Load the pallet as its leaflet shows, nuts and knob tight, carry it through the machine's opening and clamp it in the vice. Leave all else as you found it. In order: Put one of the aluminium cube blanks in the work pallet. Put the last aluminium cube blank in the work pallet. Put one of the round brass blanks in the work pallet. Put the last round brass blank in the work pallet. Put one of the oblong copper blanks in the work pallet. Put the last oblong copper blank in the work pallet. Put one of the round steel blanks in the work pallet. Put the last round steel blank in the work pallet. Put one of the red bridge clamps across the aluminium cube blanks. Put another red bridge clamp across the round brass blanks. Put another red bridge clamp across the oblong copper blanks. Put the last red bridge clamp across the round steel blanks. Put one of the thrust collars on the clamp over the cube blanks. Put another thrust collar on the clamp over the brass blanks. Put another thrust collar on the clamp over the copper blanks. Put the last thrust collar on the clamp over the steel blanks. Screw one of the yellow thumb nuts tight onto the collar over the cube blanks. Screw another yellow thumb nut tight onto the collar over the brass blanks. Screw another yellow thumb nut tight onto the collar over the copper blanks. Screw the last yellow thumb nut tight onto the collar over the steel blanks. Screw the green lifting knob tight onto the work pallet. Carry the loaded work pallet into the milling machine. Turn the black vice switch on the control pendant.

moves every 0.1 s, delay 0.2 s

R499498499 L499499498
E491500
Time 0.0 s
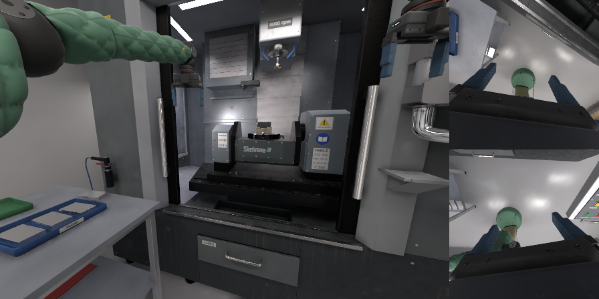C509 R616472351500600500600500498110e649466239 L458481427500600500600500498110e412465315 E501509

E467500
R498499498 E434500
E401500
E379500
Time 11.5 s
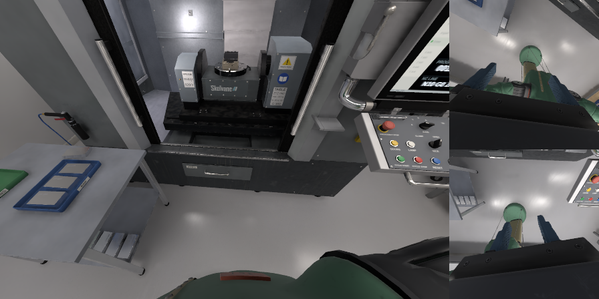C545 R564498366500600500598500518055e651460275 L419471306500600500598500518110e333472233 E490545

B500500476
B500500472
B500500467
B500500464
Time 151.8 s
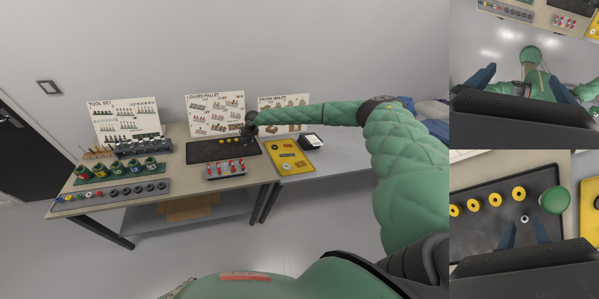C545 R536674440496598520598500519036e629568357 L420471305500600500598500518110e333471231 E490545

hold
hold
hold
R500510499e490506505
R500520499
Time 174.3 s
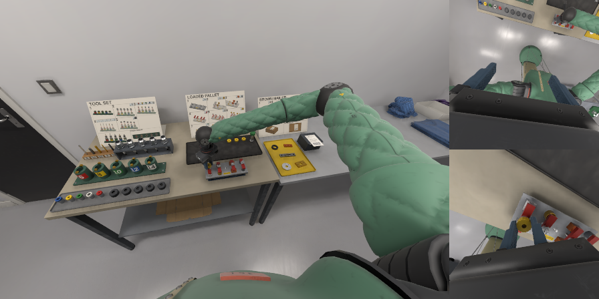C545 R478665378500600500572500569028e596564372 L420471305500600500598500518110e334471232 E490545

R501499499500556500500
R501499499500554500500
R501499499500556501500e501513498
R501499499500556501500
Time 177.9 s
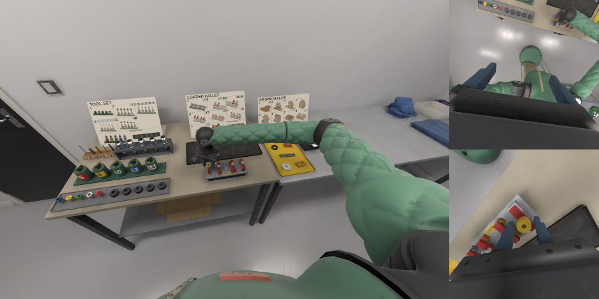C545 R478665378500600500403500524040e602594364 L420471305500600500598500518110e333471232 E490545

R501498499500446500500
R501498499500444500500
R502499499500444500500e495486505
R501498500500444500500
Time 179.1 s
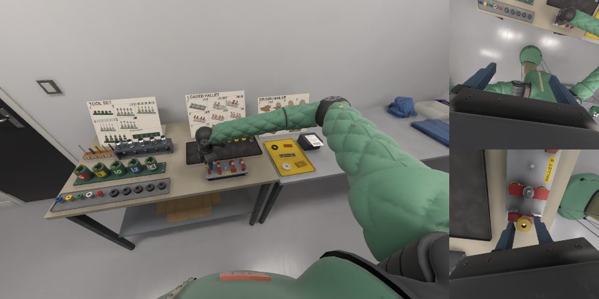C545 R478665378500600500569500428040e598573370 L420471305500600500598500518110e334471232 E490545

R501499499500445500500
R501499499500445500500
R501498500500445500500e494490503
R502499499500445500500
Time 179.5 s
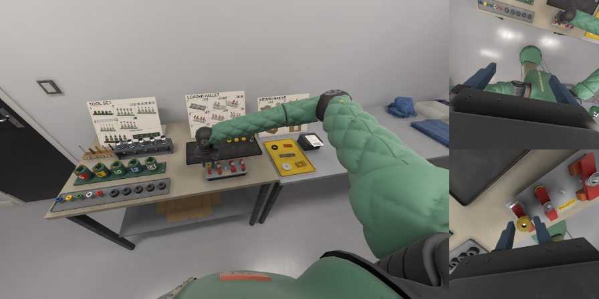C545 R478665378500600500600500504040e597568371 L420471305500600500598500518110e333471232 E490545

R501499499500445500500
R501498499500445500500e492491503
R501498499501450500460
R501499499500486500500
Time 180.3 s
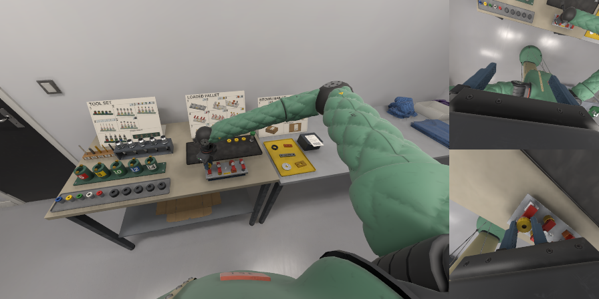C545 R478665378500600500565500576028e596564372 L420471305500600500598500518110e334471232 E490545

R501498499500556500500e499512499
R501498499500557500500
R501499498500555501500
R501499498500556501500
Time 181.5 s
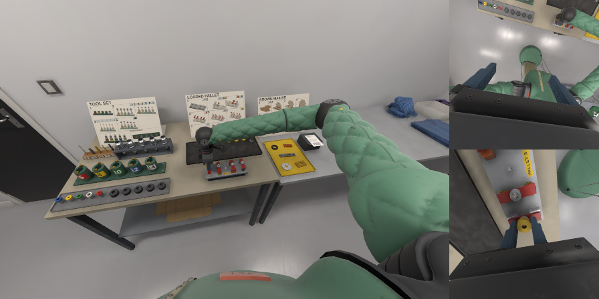C545 R478665378500600500494500400027e600580368 L420471305500600500598500518110e333471232 E490545

R500498499500555501500e500516496
R500498499500556501500
R500499500500556501500
R501499500500555501500e499515496
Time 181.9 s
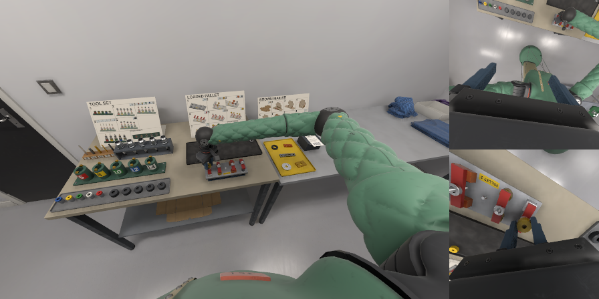C545 R478665378500600500430500429027e601585367 L420471305500600500598500518110e333471231 E490545

R501499499500556501500
R501499499500555501500
R501499499500555501500
R501499499500557501500
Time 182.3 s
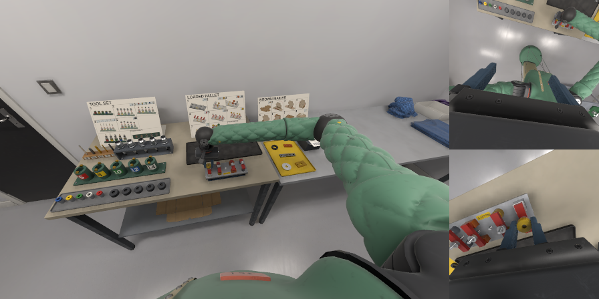C545 R478665378500600500401500514027e602593364 L420471305500600500598499518110e334471232 E490545

R501499499500555501500e498518494
R501499499500555500500
R502499499500553500500
R502499499500534500500
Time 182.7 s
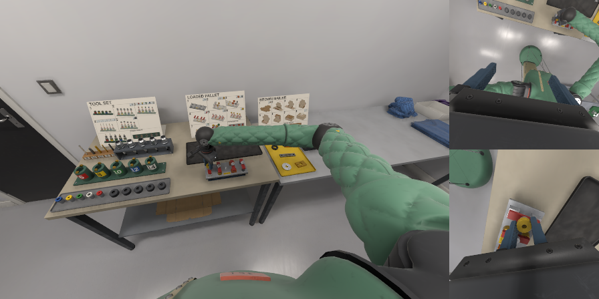C545 R478665378500600500445500583027e603601361 L420471305500600500598500518110e334471232 E490545

R501499499500513500500
hold
hold
R501498499501476500513e498490505
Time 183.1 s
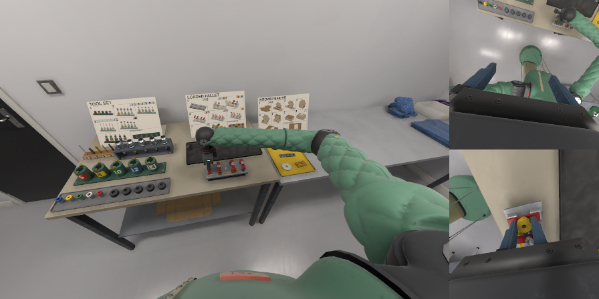C545 R478666378500600500483500599027e603604360 L420471305500600500598500518110e334471232 E490545

R502498499501453500500
R501498499500445500500
R501498499500445500500
R501499499501446500500e496482508
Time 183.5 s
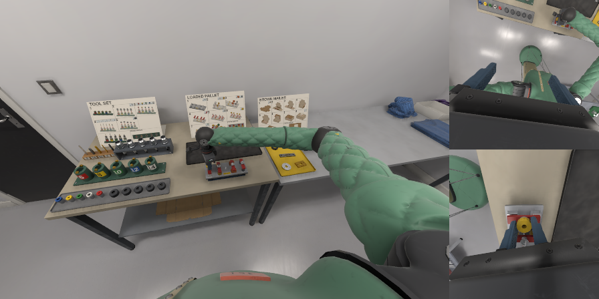C545 R478666378500600500451500587038e603601361 L420471305500600500598500518110e333471232 E490545

R502499499501444500500
R501498499500444500500
R501498499500444500500
R501498500500445500500e495485506
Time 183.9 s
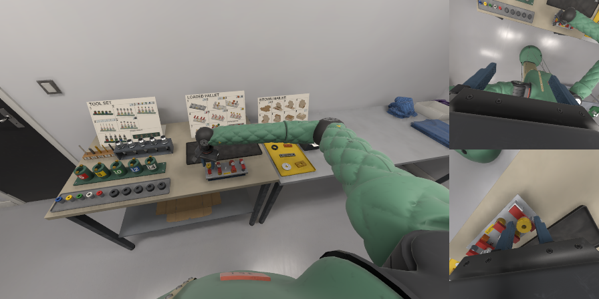C545 R478666378500600500401500513040e602591365 L420471305500600500598500518110e333471232 E490545

R502499499500445500500
R501498499500444501500
R501499499500445500500e496487505
R501498500500445500500
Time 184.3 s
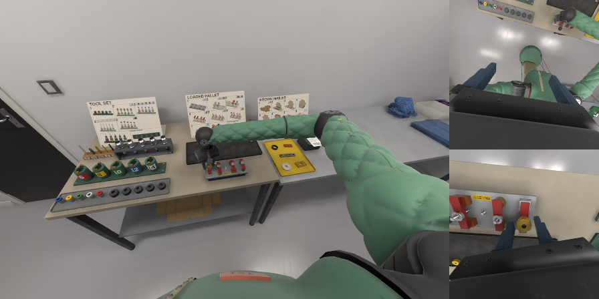C545 R478666378500600500424500435040e601585367 L420471305500600500598500518110e333471232 E490545

R501498499500445500500e493487505
R501498499500445500500
R501498499500445500500
R501499499500446500500e495488504
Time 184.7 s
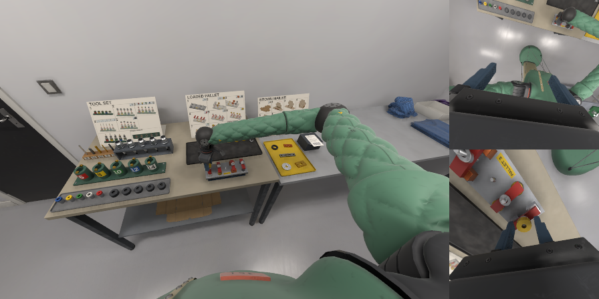C545 R478666378500600500497500400040e600578369 L420471305500600500598500518110e333471232 E490545

R501499499500445501500
R501498499500445500500
R501498499501444500500e493489504
R501499499501444500500
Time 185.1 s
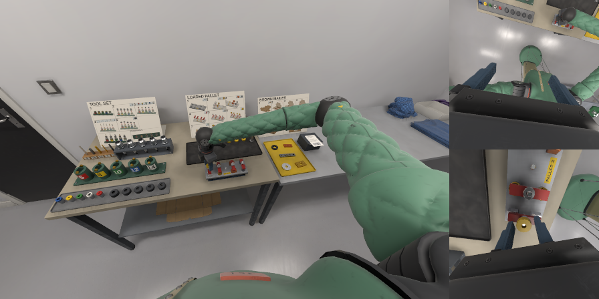C545 R478666378500600500563500423040e599574370 L420472305500600500598500518110e333471232 E490545

R501498499500444500500
R501498499500445500500e493490503
R501498500500445500500
R501499499500444500500
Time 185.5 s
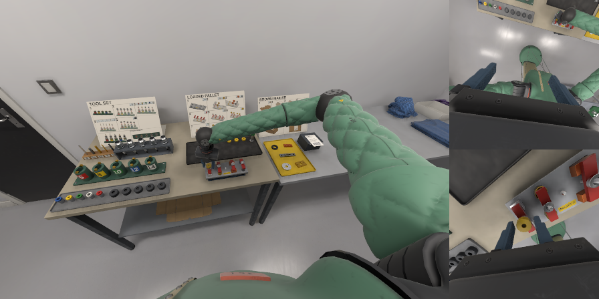C545 R478665378499600500600501495040e597569371 L420471305500600500598500518110e334471232 E490545

R501499499500445500500
R502498499501444500500e492490503
R502499499501452500460
R501499499500491500500
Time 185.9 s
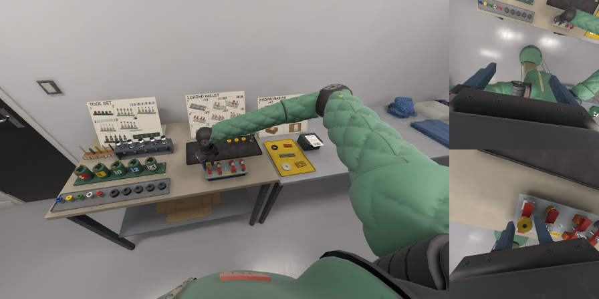C545 R478666378499600500571501571040e596565372 L420472305500600500598500518110e333471232 E490545

R501498499500533500500
R501498499500551500500e500512499
R501498499499556500500
R501498499500555500500e500512499
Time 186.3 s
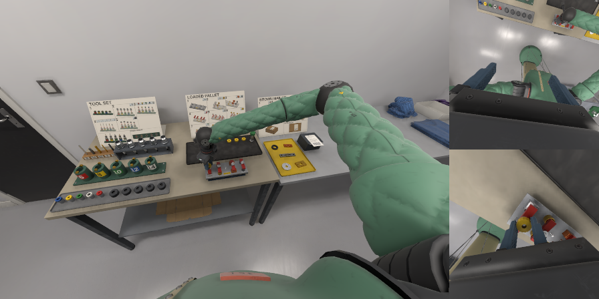C545 R478665378500600500567500575028e596564372 L420471305500600500598500518110e334471232 E490545

R501498499500555500500
R501498499500556501500
R501498499500556501500e500514498
R501498499500555501500
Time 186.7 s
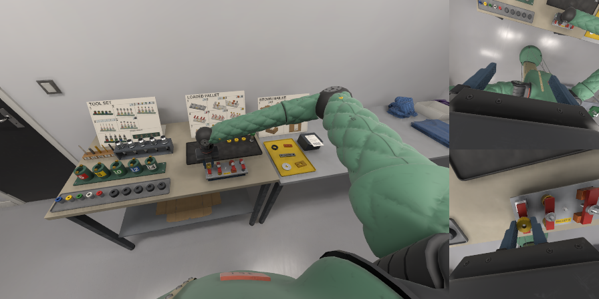C545 R478666378500600500600500501028e597569371 L420471305500600500598500518110e334471231 E490545

R501498499500556501500
R501498499500556501500e500513498
R501498499500555501500
R501498499500556501500
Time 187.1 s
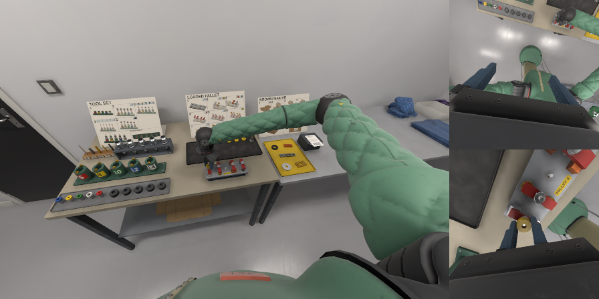C545 R478666378500600500568500427028e599574370 L420471305500600500598500518110e334471231 E490545

R501498499500555501500
R501498499500554501500
R501498499500555501500e500514497
R501498499500556500500
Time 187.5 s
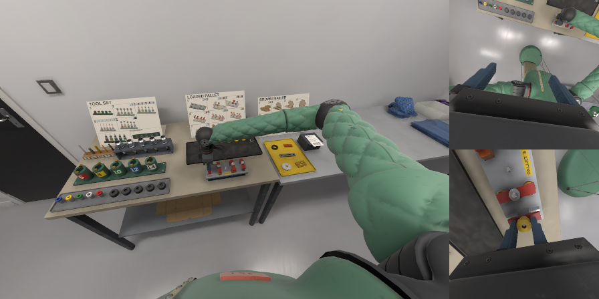C545 R478665378500600500493500400028e600580368 L420471305500600500598500518110e334471231 E490545

R501498499500557500500
R501498499500555501500
R501498499500555501500e499515496
R501498499500555501500
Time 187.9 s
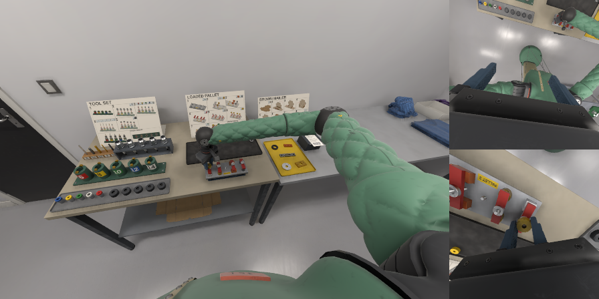C545 R478665378500600500428500431028e601585367 L420471305500600500598500518110e334471231 E490545

R501498499500555501500
R501498499500555501500
R501498499500555501500e499517495
R501498499500555501500
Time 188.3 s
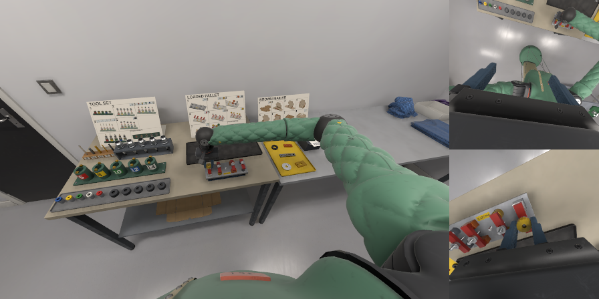C545 R478666378500600500401500517028e602594364 L420471305500600500598500518110e334471231 E490545

R501498499500555501500
R501498499500556501500
R501498498500551501500e498516494
R501498498500532501500
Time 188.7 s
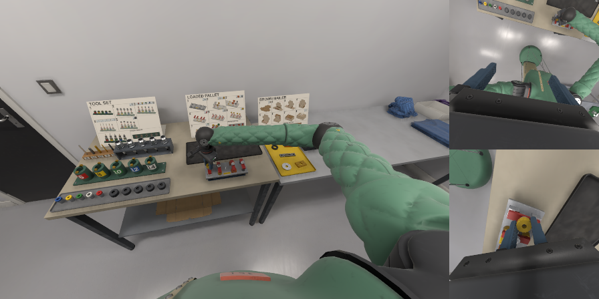C545 R478666378500600500446500584028e603601361 L420471305500600500598500518110e334471232 E490545

R500498499500512501500
hold
hold
R501498499500477500512
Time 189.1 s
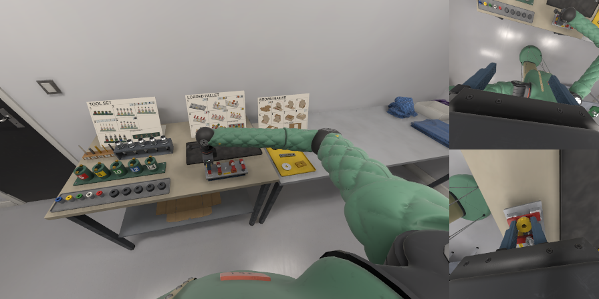C545 R478666378500600500482500598028e603603360 L420471305500600500598500518110e333471232 E490545

R501498499501454500500
R501498499501445501500
R501498499500444500500e497481508
R501498499500444500500
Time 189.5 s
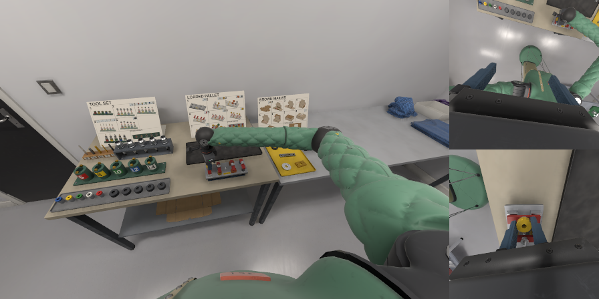C545 R478666378500600500451500587031e602601361 L420471305500600500598500518110e333471232 E490545

R501498500500445500500
R502499499500444500500e496484507
R501499499500444500500
R501498499501445501500
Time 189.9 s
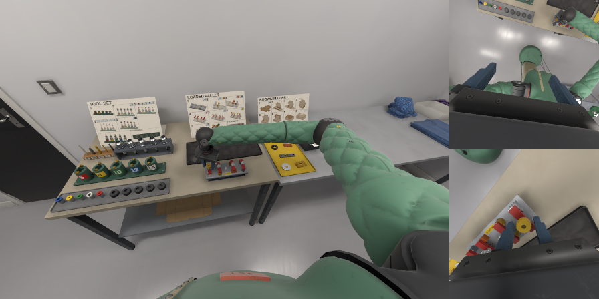C545 R478666378500600500401500512040e602591365 L420472305500600500598500518110e333471232 E490545

R501498499500445501500
R501498499500444500500e494484506
R501499499500445500500
R501498500501444500500
